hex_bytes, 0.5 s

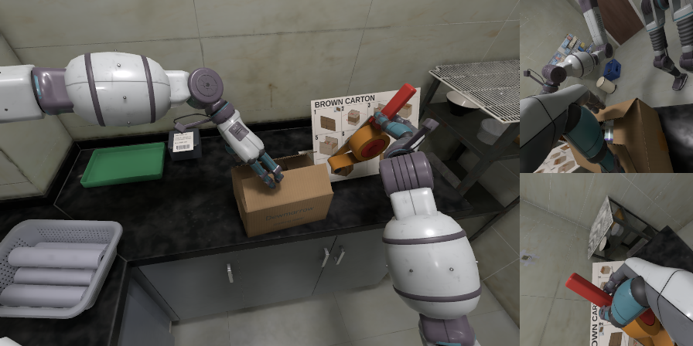R 344 392 593, -26 0 97, 88 41 24, 16, tips 21 41 153, 31 77 154, 6 78 154. L -15 501 503, 23 95 21, -72 2 70, 119, tips 21 14 152, 30 -130 153, 5 -130 154. Base. Head 20 46. Camera 701, 0 72 70, 100 0 0

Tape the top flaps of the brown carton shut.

800800800800800800FDA80080080080080080080080080085A8098B68008008001A97FF78B8147FF88680C7FF8857FF800800800800800
